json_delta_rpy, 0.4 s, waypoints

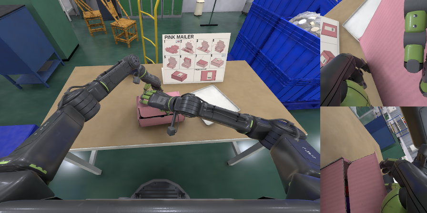R 471 25 909, 45 14 -88, 32 90 30, 96, tips 15 -25 115, 21 118 116, 4 119 118, -13 119 113, -28 116 93. L 599 36 863, -7 5 -100, -16 99 6, 57, tips 15 2 124, 15 -96 125, 7 -44 74, -10 -40 66, -22 -39 59. Base. Head 0 52. Camera 99 -1 1394, 61 0 -79, 0 -100 0

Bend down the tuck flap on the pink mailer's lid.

{"right": {"position": {"x": 4.9, "y": -3.4, "z": -7.4}, "rotation": {"roll": -4.4, "pitch": 4.2, "yaw": -4.6}, "thumb": {"thumb_x": -1.9, "thumb_y": 0.4, "thumb_z": 0.2}, "index": {"index_x": -0.2, "index_y": -0.2, "index_z": 0.1}, "middle": {"middle_x": 0.1, "middle_y": 0.2, "middle_z": 0.0}, "ring": {"ring_x": 0.1, "ring_y": 0.0, "ring_z": -0.1}, "little": {"little_x": 0.1, "little_y": 0.2, "little_z": 0.1}}, "left": {"position": {"x": -0.3, "y": 0.1, "z": -0.1}, "rotation": {"roll": 0.0, "pitch": 0.0, "yaw": -0.2}, "grip": 0.59, "thumb": {"thumb_x": 0.1, "thumb_y": 0.1, "thumb_z": 0.0}, "index": {"index_x": 1.5, "index_y": 0.5, "index_z": 0.0}, "middle": {"middle_x": 0.0, "middle_y": 0.0, "middle_z": -0.7}, "ring": {"ring_x": -0.1, "ring_y": 0.0, "ring_z": 0.0}, "little": {"little_x": 0.5, "little_y": -0.6, "little_z": -0.1}}, "base": {"forward": 0.0, "left": 0.2, "turn_left": 0.0}, "head": {"pan": 0.1, "tilt": 0.0}}
